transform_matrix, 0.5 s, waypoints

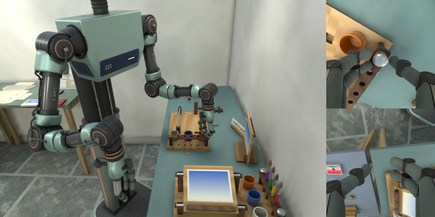R 414 -320 192, 11 2 -99, -45 89 -3, 29, tips 0 -24 146, 12 23 146, -12 23 146. L 434 226 102, 0 0 -100, 84 -54 0, 27, tips 0 22 145, 12 -21 146, -12 -21 146. Base. Camera 832 -629 767, -54 69 -48, 81 59 -6
right matrix: -0.887 -0.449 0.111 0.414 -0.450 0.893 0.018 -0.320 -0.108 -0.034 -0.994 0.192; gripper: 0.029; thumb: 0.000 -0.024 0.146; index: 0.012 0.023 0.146; middle: -0.012 0.023 0.146
left matrix: 0.538 0.843 -0.003 0.434 0.843 -0.538 0.002 0.226 0.000 -0.003 -1.000 0.102; gripper: 0.027; thumb: 0.000 0.022 0.145; index: 0.012 -0.021 0.146; middle: -0.012 -0.021 0.146
base: 0.000 0.000 0.000

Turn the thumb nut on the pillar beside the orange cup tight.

right matrix: -0.887 -0.449 0.111 0.414 -0.450 0.893 0.018 -0.320 -0.107 -0.034 -0.994 0.192; thumb: 0.000 -0.024 0.145
left matrix: 0.179 0.984 -0.004 0.434 0.984 -0.179 0.000 0.228 0.000 -0.004 -1.000 0.102
